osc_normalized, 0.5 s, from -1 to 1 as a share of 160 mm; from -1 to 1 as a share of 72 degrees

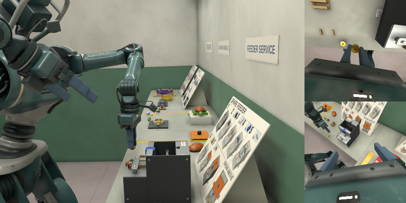R 343 -336 1161, 51 54 -67, 78 -63 8, 110. L 370 71 912, 0 1 -100, -9 -100 -1, 23. Base. Camera 606 -964 1263, -15 97 -18, 99 14 -4

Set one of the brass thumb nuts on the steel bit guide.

[0.000, 0.000, 0.000, 0.000, 0.000, 0.000, -1.00, -0.063, -0.373, 0.262, -0.005, -0.003, 0.481, 1.00, 0.000, 0.000, 0.000]
